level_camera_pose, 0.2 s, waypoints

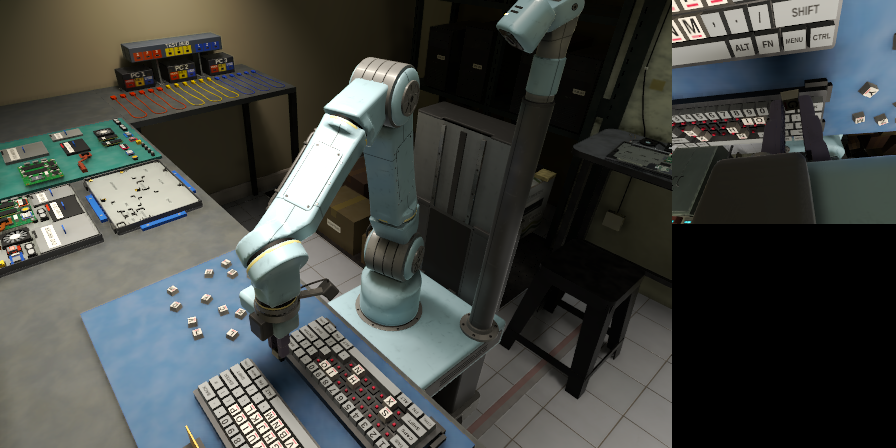R -87 575 493, 0 100 0, -70 0 72, 15. Camera 1508, 0 56 83, 100 -1 0
R478644373500600500430500572015

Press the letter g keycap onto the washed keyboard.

R485644371500600500413500549012
